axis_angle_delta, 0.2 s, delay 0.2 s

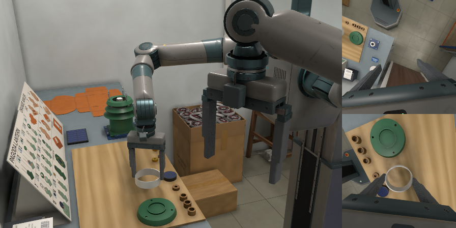R 545 -111 73, 0 0 -100, 90 -44 0, 95. L 478 479 437, 0 0 -100, -54 84 0, 128. Base. Camera 748 1001 770, -24 -90 -38, -96 26 -2

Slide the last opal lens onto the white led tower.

right position: 0.4 -10.2 5.0; rotation: -0.18 0.94 -0.28 0.2; gripper: 8.5
left position: 0.0 -0.1 0.1
base: 0.0 0.0 0.0
